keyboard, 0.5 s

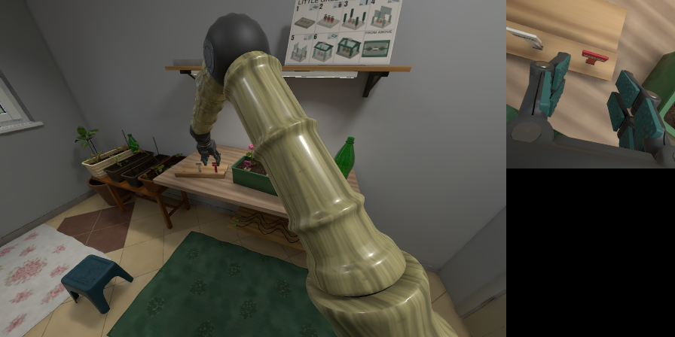R -226 445 819, 2 90 44, 100 0 -7, 58. Base. Head -28 31. Camera 578, 0 52 86, 100 0 0

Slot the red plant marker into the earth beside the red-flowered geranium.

> d1 f35 w18
